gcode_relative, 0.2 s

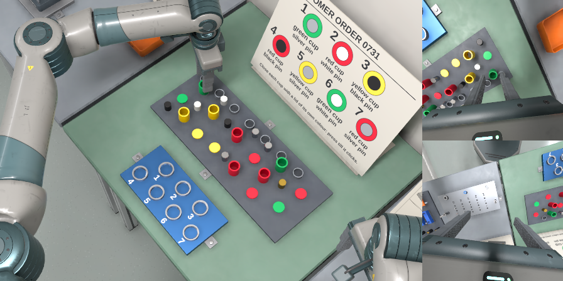R 662 38 217, 0 0 -100, 0 100 0, 128. L 549 641 57, 0 0 -100, 0 100 0, 42. Camera 323 -109 1267, 14 43 -89, 96 -30 1

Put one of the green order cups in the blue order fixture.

T2 G91 G1 X-0.5 Y0.3 Z-7.5
